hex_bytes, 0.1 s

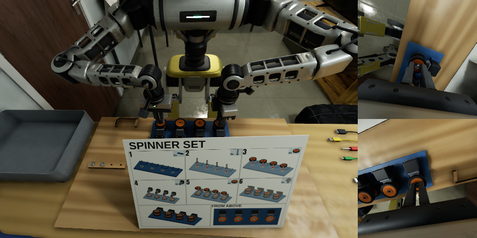R -99 512 405, 1 100 0, -100 1 10, 9. L 142 514 394, -1 100 0, 8 1 -100, 19. Base. Camera 593, -3 78 62, 100 4 0

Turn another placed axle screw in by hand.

7FF80080080280CAB6F198008007FA7FB7FD608D3E800800800
